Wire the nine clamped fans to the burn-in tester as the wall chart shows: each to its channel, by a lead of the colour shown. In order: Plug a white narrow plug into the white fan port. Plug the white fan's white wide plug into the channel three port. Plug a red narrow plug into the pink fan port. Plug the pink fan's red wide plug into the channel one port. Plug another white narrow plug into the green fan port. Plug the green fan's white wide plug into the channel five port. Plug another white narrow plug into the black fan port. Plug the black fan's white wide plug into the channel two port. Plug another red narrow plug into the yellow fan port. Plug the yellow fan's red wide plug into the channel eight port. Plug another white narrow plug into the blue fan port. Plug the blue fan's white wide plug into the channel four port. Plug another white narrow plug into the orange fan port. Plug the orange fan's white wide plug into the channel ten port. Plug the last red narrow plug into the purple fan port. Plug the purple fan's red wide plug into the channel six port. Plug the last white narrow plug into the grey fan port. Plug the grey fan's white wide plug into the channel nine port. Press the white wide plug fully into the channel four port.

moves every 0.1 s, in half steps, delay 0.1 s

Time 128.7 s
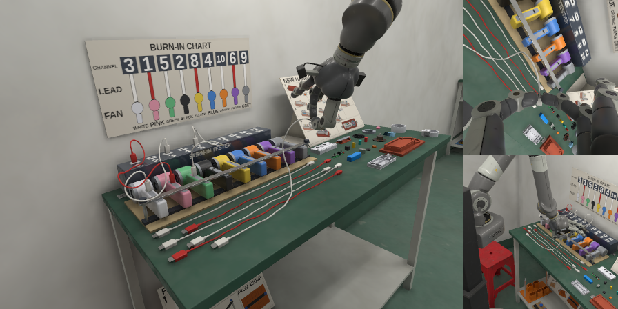C519 R549541424474583549503450586004t500483659i530608670m500511660r470595676e568389360

R402492480504514535500
R403494481504514535500
R405496482506514534500
R408498485506516534500
R414504487503516534500
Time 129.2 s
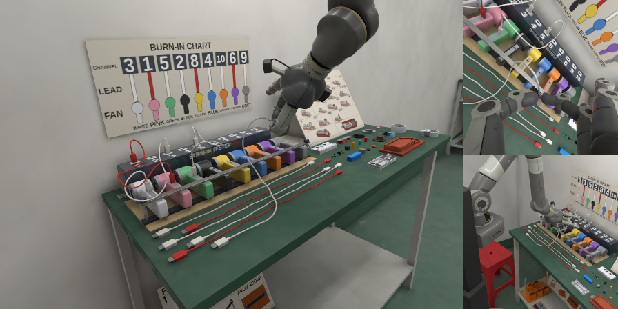C519 R522539419457570557531452582004t500483659i530608670m500511660r470595676e560394360

R421510494503516534500e459548518
R428516499503516534500e458554522
R432520503500516534500e464560527
R438526508500516534500
R443530512500516534500
